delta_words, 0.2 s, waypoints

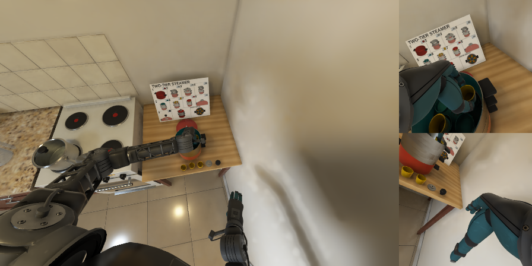R 165 763 -23, 20 98 8, 23 -13 96, 96, tips 15 -12 123, 21 106 124, 4 106 125, -13 107 122. L -26 755 351, 25 97 5, 20 0 -98, 22, tips 15 -21 124, 15 -70 125, 6 -45 64, -11 -42 57. Base. Head 25 63. Camera 1740, 0 89 45, 100 0 0

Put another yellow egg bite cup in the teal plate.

R right 0i500500500r500500500 L down 1 tipaway 0 close 15t501493499i501507499m500500500r500500500 B500500500
